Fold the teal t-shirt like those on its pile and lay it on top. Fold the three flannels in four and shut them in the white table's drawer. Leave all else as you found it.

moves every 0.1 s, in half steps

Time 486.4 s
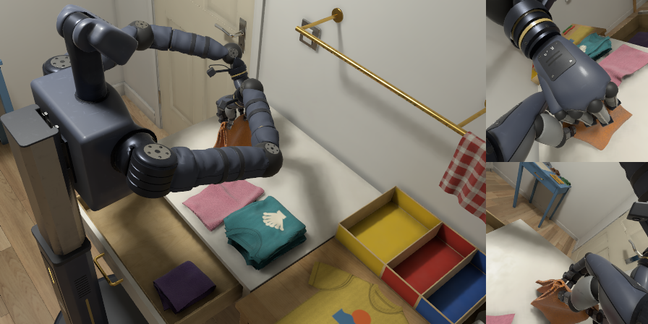C544 R500785586501600499435501576008t514530625i521554625m503552626r487549623l472549609e528737492 L517785599501600501436500577006t516466624i521444626m503444627r487453621l473451609e428718611

R492482491 L495478494
hold
hold
R500500500
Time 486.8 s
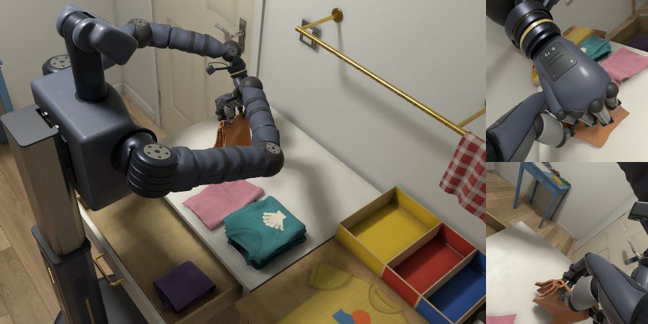C544 R499783585501600499435501576008t514530625i521554625m503552626r487549623l472549609e528736491 L516783598500600500436500577006t516466624i521444626m503445627r487453621l473451609e427717612

hold
hold
hold
hold
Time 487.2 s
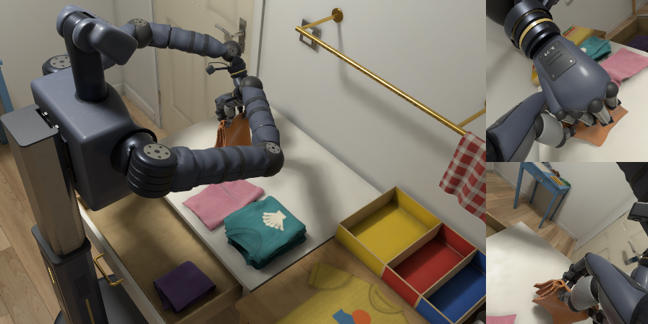C544 R499782585501600499435501576008t514530625i521554625m503552626r487549623l472549609e528736491 L516783598500600500436500577006t516466624i521444626m503445627r487453621l473451609e427717612

hold
hold
hold
hold
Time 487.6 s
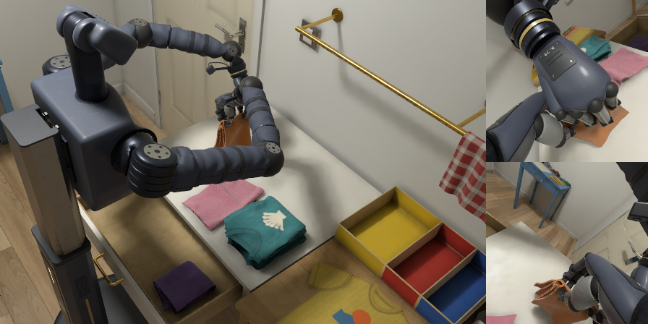C544 R499782585500600499435501576008t514530625i521554625m503552626r487549623l472549609e528736491 L516783598500600500436500577006t516466624i521444626m503445627r487453621l473451609e427717612

hold
hold
hold
hold
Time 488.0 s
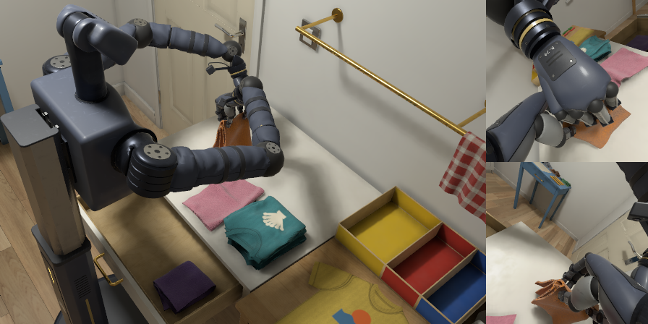C544 R499782585500600499435501576008t514530625i521554625m503552626r487549623l472549609e528736491 L516783598500600500436500577006t516466624i521444626m503445627r487453621l473451609e427717612

B497500500
B486500500
B470500500
B457500500
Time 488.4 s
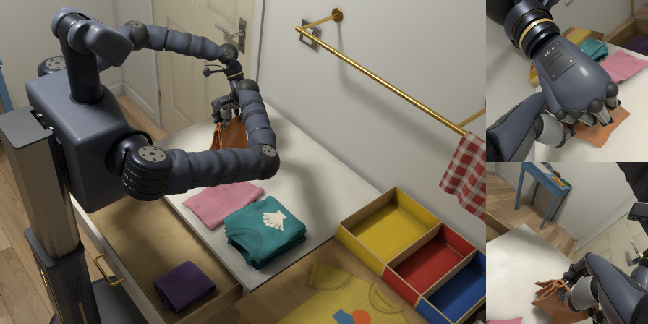C544 R496783583500600498435501576008t514530625i521554625m503552626r487549623l472549609e524736487 L513784595499600499436500577006t516466624i521444626m503445627r487453621l473451609e422717608

L486488491 B449500500
B447500500
B450500501
B460500501
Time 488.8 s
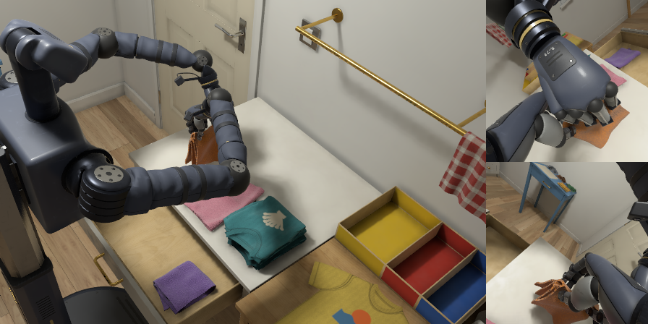C544 R474781564501600500435501576008t514530625i521554625m503552626r487549623l472549609e507736473 L490781577501600501436500577006t516466624i521444626m503445627r487453621l473451609e404716594

B475500500
hold
R510510508
hold
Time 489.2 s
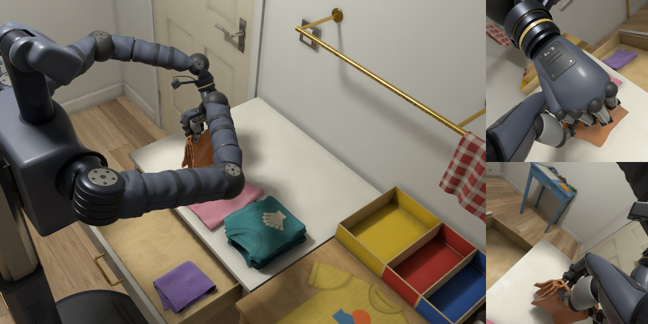C544 R473783564500600499435501576008t514530625i521554625m503552626r487549623l472549609e502736469 L490783577500600500436500577006t516466624i521444626m503445627r487453621l473451609e400717590

hold
hold
hold
hold
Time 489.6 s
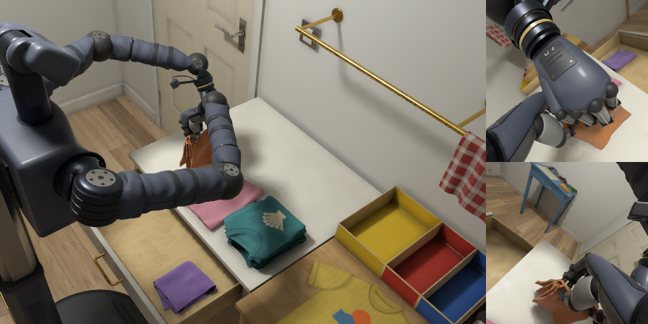C544 R472782563501600499435501576008t514530625i521554625m503552626r487549623l472549609e502736469 L489783576500600500436500577006t516466624i521444626m503445627r487453621l473451609e400717590

hold
hold
hold
R499498499 L499498499
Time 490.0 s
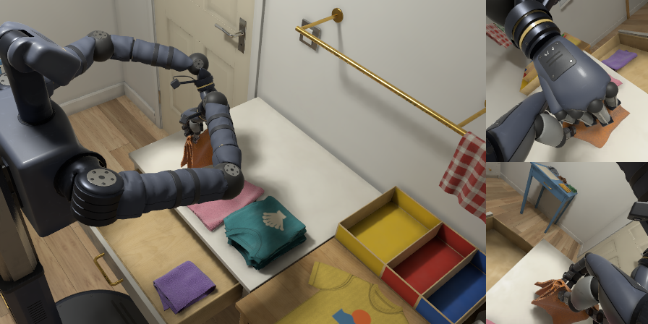C544 R473782563501600499435501576008t514530625i521554625m503552626r487549623l472549609e502736469 L489783576500600500436500577006t516466624i521444626m503445627r487453621l473451609e400717590

R500500500 L500500500
hold
hold
R487500480497500497500 L487498482497500497500
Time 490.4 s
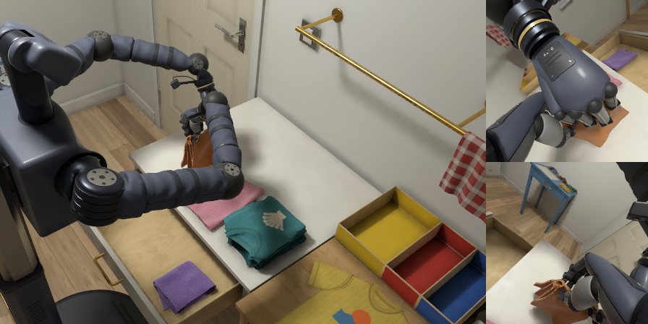C544 R473782563500600499435501576008t514530625i521554625m503552626r487549623l472549609e502736469 L489783576500600500436500577006t516466624i521444626m503445627r487453621l473451609e400717590

R468498453492500494500 L468494456492500494500
R458494436489500491500 L458494438490500492500
R457494434488500489500 L457494434489500491500
R459498434488500489500 L459496437489500491500
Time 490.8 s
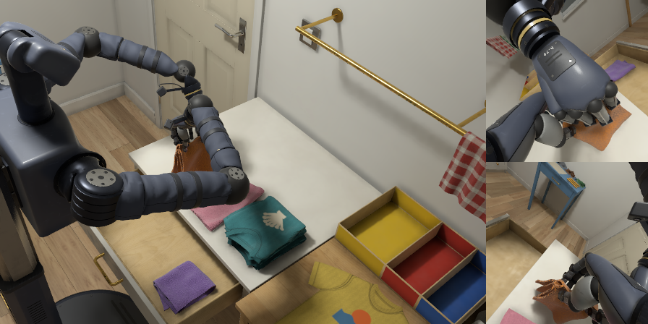C544 R464782550508599491436512576008t514530625i521553625m503552626r487549623l472549609e505734464 L480782562506600493437510577006t516466624i521444626m503444627r487453621l473451609e390716595

R464500436488502489500e514482479 L463496439489498491500
R466500436488502492500i499488496e511482485 L465498437489500491500i499515495
R466498436488500492500 L466498436488500489500
R469498436486500491500m501491496 L468498438486500491500
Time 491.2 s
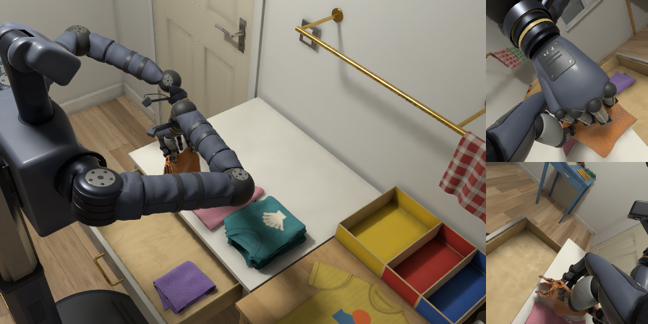C544 R457781535515597483437523575007t514530625i522552626m503552626r487549623l472549609e508731460 L473781548513598485438520575006t516465624i520444627m503444628r487453621l473451609e382717597

R469500436486500491500 L469500439488500492500
R473502438489500491500t503525492i498488495 L472500439489500491500
R476502438488500489500 L475500439489498491500
R476502438486500491500 L476502438489498491500
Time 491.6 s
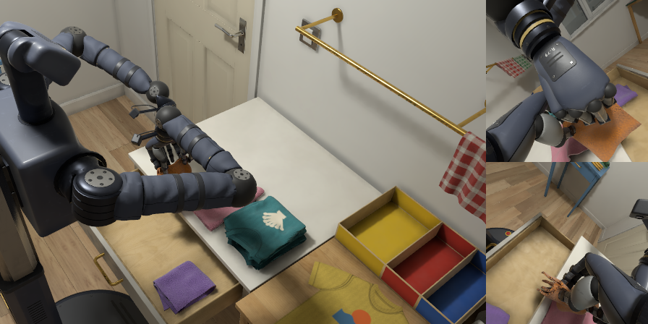C544 R452782522522594475439534572007t513530625i520552626m503552626r487549623l472549609e509729457 L468781535519595477439530573006t516465624i520444627m503444628r487453621l473451609e378719598

R476504435486500491500m502491496 L478506434488500489500
R479510432486502491500 L481512431488500489500
R481516428485502489500 L482514430486500491500
R482520427485500489500e502500496 L484520428488500489500
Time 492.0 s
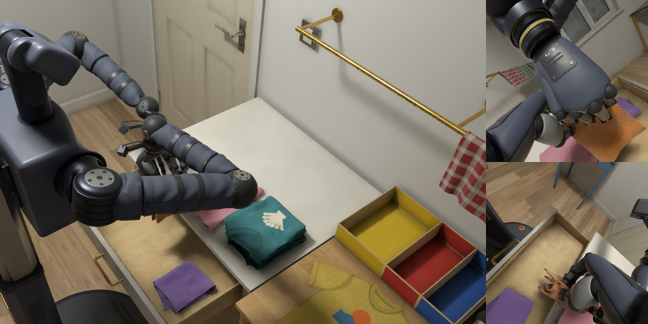C544 R448784506529589466443545569006t513531625i520552626m505551627r487549623l472549609e510729456 L464784520526591469441541570006t516464624i520444627m503444628r487453621l473451609e379722598

R485524430488500489500e500498497 L487524429488500489500
R488526433488500489500e499508496 L489526431489500491500
R489528437485500489500e497514500 L492530437489500491500
R493530447485500489500e497512506 L494530446488500489500
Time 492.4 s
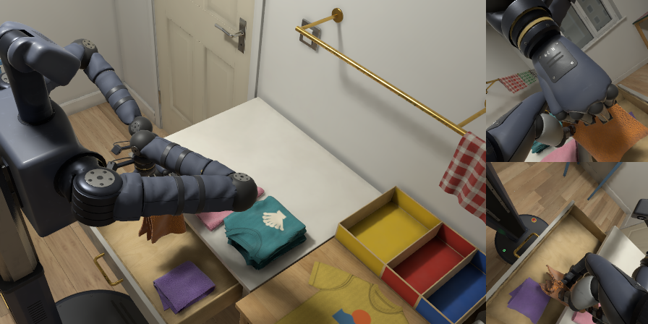C544 R446790492536583457447556563006t513531625i520552626m505551627r487549623l472549609e510730455 L462790505532587461445550567006t516464624i520443627m503444628r487453621l473451609e385728595

R496532457486500491500 L496532457488500489500
R497532467489500491500 L499532466489500491500t501480493
R500534473490500492500 L501534472490498492500
R501538475492500494500 L503538476490500492500
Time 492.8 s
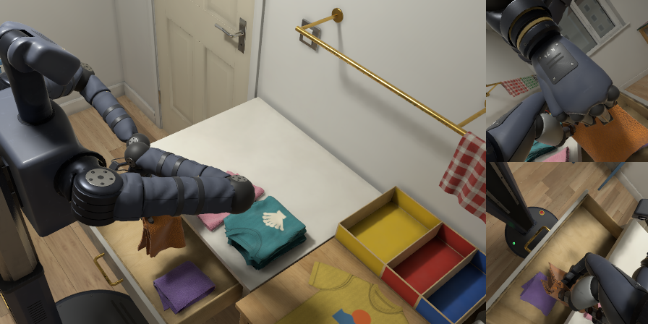C544 R446797485541577451450564559006t514531625i520552626m505551626r487548622l472549609e508734456 L462797498537581455448558562005t516464624i520443627m503443628r487453621l473451609e381746590

R502542479492502494500 L502542479493500493500
R501544480493500493500 L501546483493498493500i500517494
R501548483493500493500 L502546485492498494500m501513494
R501552489493500495500 L502552487492500494500
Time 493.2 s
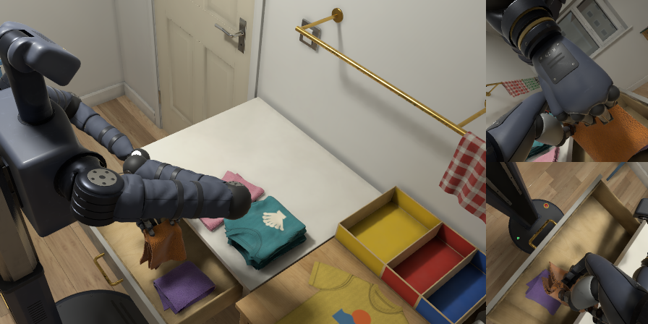C544 R447805481544573447453569556006t514531625i520552625m505551626r487548622l472549609e507739456 L463805494540578451450563559005t517463624i523443627m503444628r487453621l473451609e370767578

R502552493493500495500i500488495 L503554492493500493500
R502538496496500496500 L500538494t500480492
R500516497
L500502500499500499500
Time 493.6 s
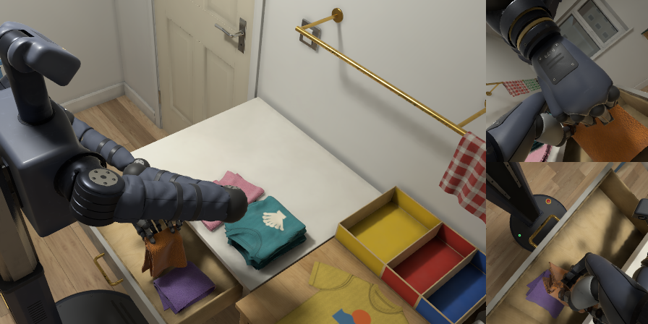C544 R447813480546570445455572553005t514531625i520552625m505551626r487548622l472549609e505743457 L463813493543575449452567557004t518463624i524443627m502444628r487453621l473451609e365777569

hold
L500500500
hold
hold
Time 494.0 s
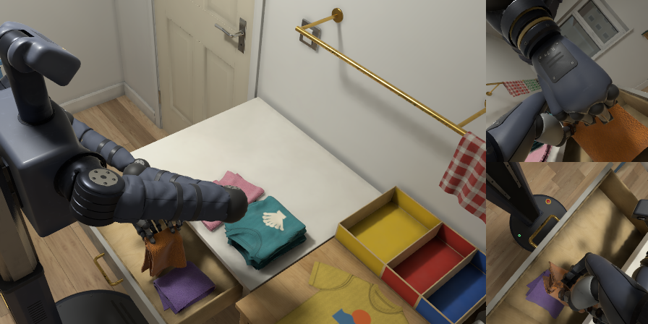C544 R447813480546570445455572553005t514531625i520552625m505551626r487548622l472549609e505743457 L463813493543574449453567557004t518463624i524443627m502444628r487453621l473451609e365777568

hold
R499498499
hold
hold
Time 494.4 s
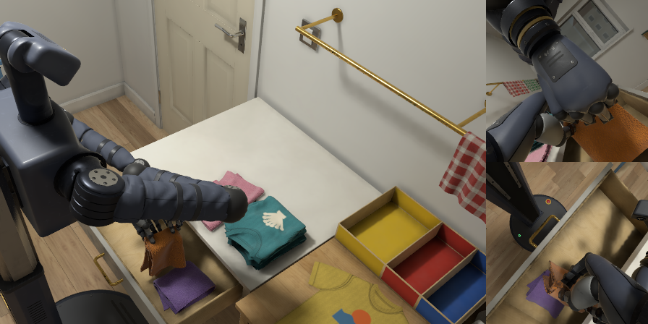C544 R447813480546570445455572553005t514531625i520552625m505551626r487548622l472549609e505743457 L463813493543574449453567557004t518463624i524443627m502444628r487453621l473451609e365777568

hold
hold
hold
hold
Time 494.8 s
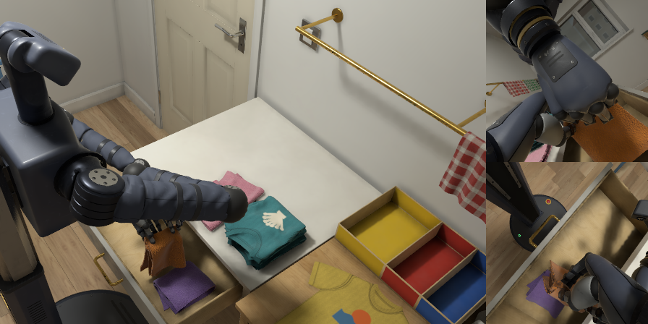C544 R447813480546570445455572553005t514531625i520552625m505551626r487548622l472549609e505743457 L463813493543574449453567557004t518463624i524443627m502444628r487453621l473451609e365777568

hold
hold
hold
hold
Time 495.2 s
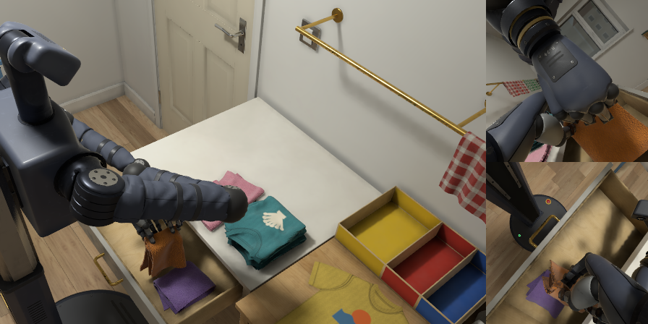C544 R447813480546570445455572553005t514531625i520552625m505551626r487548622l472549609e505743457 L463813493543574449453567557004t518463624i524443627m502444628r487453621l473451609e365777568

hold
hold
hold
hold
hold
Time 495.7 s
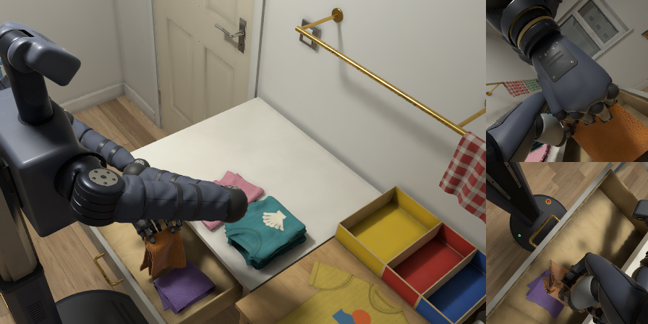C544 R447813480546570445455572553005t514531625i520552625m505551626r487548622l472549609e505743457 L463813493543574449452567557004t518463624i524443627m502444628r487453621l473451609e365777568

hold
hold
R504514502 L504514502
R510528502499502499500 L507528502
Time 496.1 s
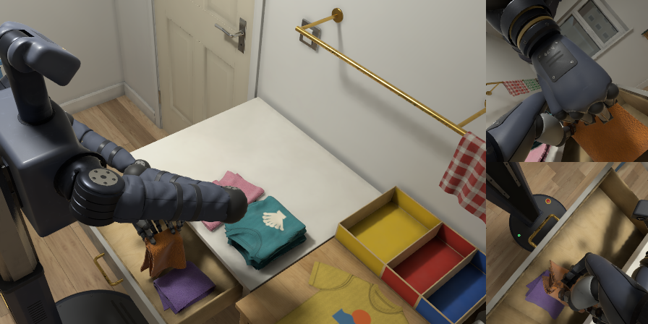C544 R448815480546570445455572553005t514531625i520552625m505551626r487548622l472549609e505744457 L463815493543574449452567557004t518463624i524443627m502444628r487453621l473451609e365778568

R508532500 L507530502
R504530502 L504528502
R497526506 L497524506501500501500
R492522510 L491522508
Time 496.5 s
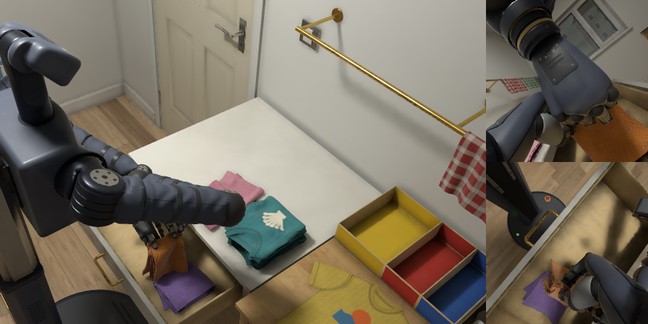C544 R448821480546569444456572553005t514531625i520552625m505551626r487548622l472549609e503747456 L464820494543575449452567557004t518463624i524443627m502444628r487453621l473451609e364781564

R485518513 L487520512501500501500
R482518516 L484518515501500501500
R482516516 L482514516503500503500
R481514515 L481514517
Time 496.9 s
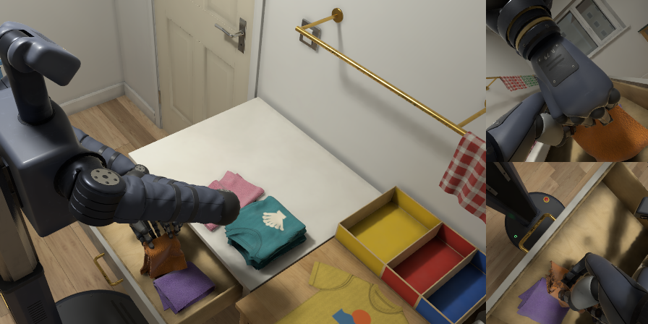C544 R444825484546569444456572553005t514531625i520552625m505551626r487548622l472549609e500750460 L460825497541576450451565558004t518463624i524443627m502444628r487453621l473451609e361781564

R479512516 L479512516503500500500
R479512516 L479512516503500500500
R478512517 L478512517503500503500
R478512517e482508525 L478512517503500503500
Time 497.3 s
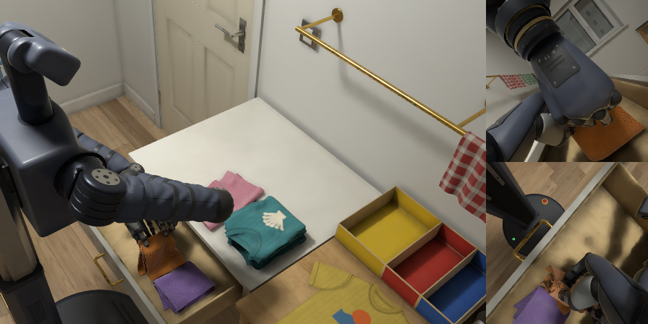C544 R440828488546569444456572553005t514531625i520552625m505551626r487548622l472549609e496753464 L455828501540578452450563560004t518464624i524444627m502445628r487453621l473451609e357780565

R478514517 L478514517503500503500
R476516519 L479516519503500503500
R476518519 L478518520503500503500
R476518519 L476520521504500502500
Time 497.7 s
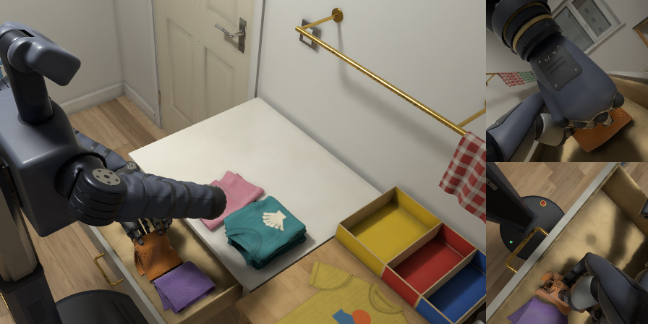C544 R435831491546569444456572553005t514531625i520552625m505551626r487548622l472549609e491756469 L451831504539579453449561561004t518464624i524444627m502445628r487453621l473451609e353778566

R475520520 L476520521504500502500
R476522521 L475522520503500503500
R476526521 L475526520504500504500
R473530521 L476530521
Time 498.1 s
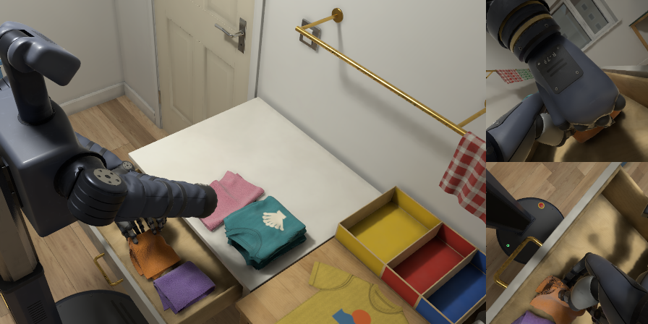C544 R429837497546569444456573553005t514531625i520552625m505551626r487548622l472549609e485760473 L445837509537582456448558563004t518464624i524444627m502445628r487453621l473451609e349778567

R476530521 L476530521503500503500
R478530520 L478530520504500504500
R482526516 L482526516
R485522513e479520500 L485522513
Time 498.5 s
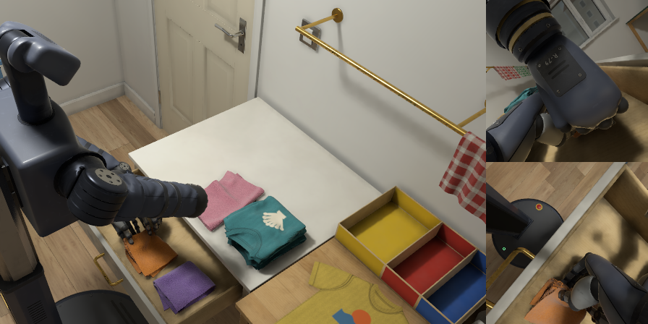C544 R425843501546569444456573553005t514531625i520552625m505551626r487548622l472549609e479764476 L440843514535583457446556564004t518464624i524444627m502445628r487453621l473451609e347778566

R488520511e481522493 L488520511503500500500
R490518507e482522492 L491518508
R493516507e485520489 L494516505
R496512504e488516489 L497512506501500501500
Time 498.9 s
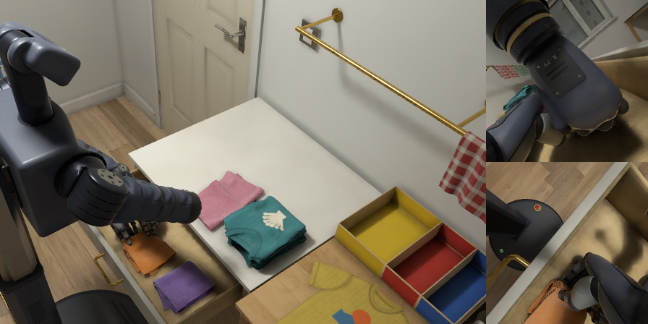C544 R423846502546569444456572553005t514531625i520552625m505551626r487548622l472549609e474768475 L439846515535584458446555564004t518464624i524444627m502445628r487453621l473451609e346778565

R497508503e493510493 L498508504
Re499504499
hold
hold
R500498497 L500500500t500479493i496516494
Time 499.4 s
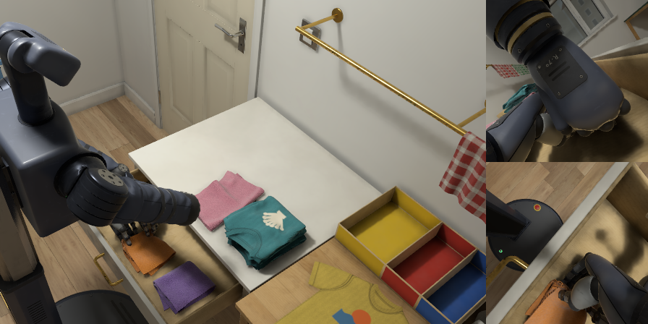C544 R423847503546569445456572553005t514531625i520552626m505551626r487548622l472549609e474770474 L439847516535584458446554564004t518464624i524444627m502445628r487453621l473451609e346779565

Rt503517495i500494498m499497498r500504500l499505501 L500498500t499486495i497510496m502506496r500495501l499495501
R499498499t502505498i501506500m499508499r500513500l499512501 Lt498499499i498498498m501495498r500489501l498489501
R497496500t501497500i501513500m499510498r500517501l500516501 L501498501t498508500i499491498m501490497r500486500l499483501
Rt501494500i500513499m500513499r501512499l501513500 L500498503501500501500t498509500i499490498m501490498r500484500l500488500
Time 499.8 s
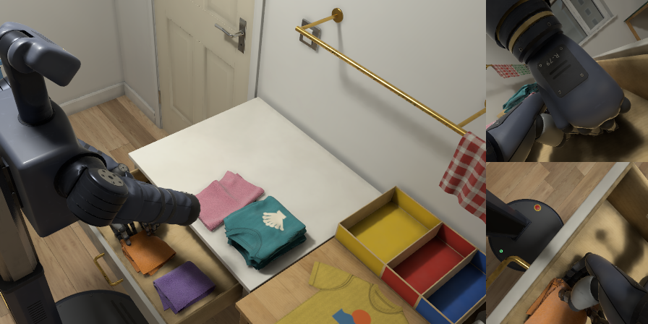C544 R422847502546569444456572553012t514532624i521559626m504558625r487559622l471560610e474770474 L439847516535584459446554564012t517467624i521439626m503439626r487443622l471440610e346778565

R499498501501500501500t501493500i500511499m500511499r500509499 Lt498509500i500492499m501492499r500491500l501494499
R499498501t501497500i500504500m500506500r500504499l501505499 L500498500t499504500i500496500m500497500r500495500l501495499
R499496501m500501500e496508490 L500498500t500501500i500500501e496502496
Rt500501500i500498500e492514485 L499498501t500499500i500501500m500501500
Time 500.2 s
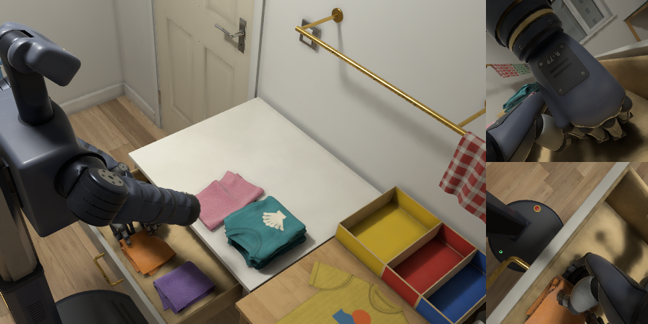C544 R422846503546570445455572554027t515526624i521568625m504568625r488568621l473569609e474770473 L439846516534585459446553565027t515475624i521432625m504432625r487433622l472431609e345778565

R497498500 L497498503t500495500r500504500l500503500
R497498506i500499500e490510492 L495498507501500501500t500491499i500502499m500501500l500504500
R492498510e483516494 L492498510t501492498i500502499
R487500515e478518496 L489498515t500495499i500502500m500501500l500502500
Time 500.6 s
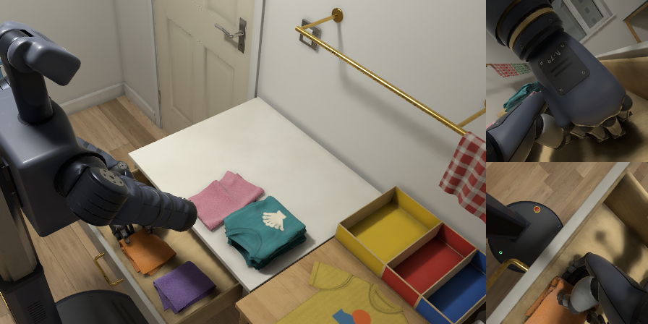C544 R421846503546570445455572554025t515527624i521567625m504567625r488568621l473569609e471773471 L438846517534585460445553565020t515468624i521434625m504433625r487436622l472434609e344777566

R483500520e470520497 L483498520t500499500i500501500r500501500l500502500
R480498526e465520497 L482498525501500501500t500502501i500500501
R480498526e465520500 L482498525r500501500
R483498523e467514503 L482498522m500501500r500501500l500501500
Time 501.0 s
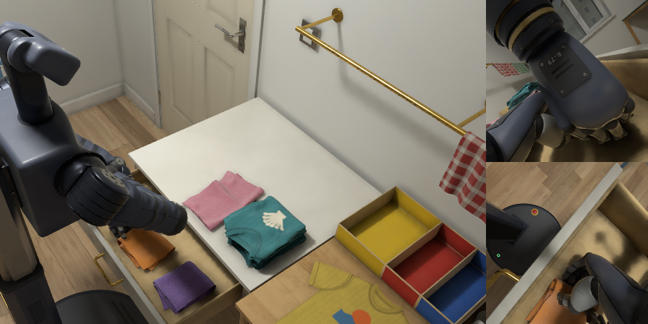C544 R417846509546570445455572553025t515527624i521567625m504567625r488568621l473569609e464777471 L434846522533585460445552565019t516468624i521434626m504434625r487438622l472436609e342775568

R486494521e473510503 L483496520501500501500r500502500
R488486516504500504500e483510494 L489486518506500503500l500501500
R491476517510500508500e492514483 L492476518507500505500l500501500
R496460517511500509500e501512480 L496460517508500506500
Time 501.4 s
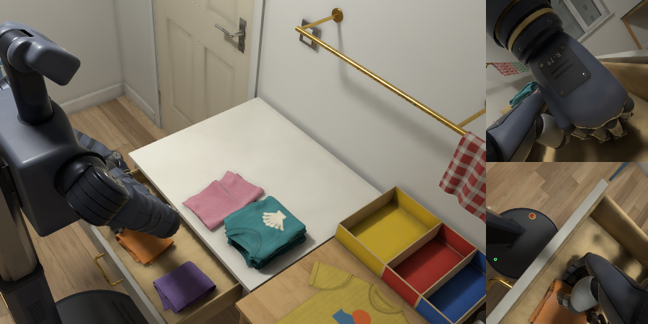C544 R414843513544573447453569556025t515527624i521567625m504567625r488568621l473569609e460780470 L431843527532587463444549567019t516468624i521434626m504435625r487440622l472437609e339771571

R499446517511500509500e509502489 L498446518507500507500
R502438517511500509500 L500438518507500507500t499505501i500499500m500499501r500493500l500493500
R503434519511500509500 L503434519508500506500
R506434516510500508500 L508436517508500506500m500499500
